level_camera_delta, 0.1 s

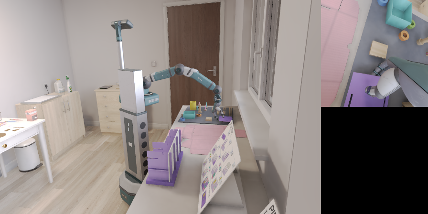R 479 630 1775, 47 76 -45, -51 65 57, 28, tips 15 25 124, 21 68 125, 4 68 126. Base. Camera 669, -1 28 96, 100 5 0

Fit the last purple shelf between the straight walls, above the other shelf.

R498497500498500492499t500500500m500500500
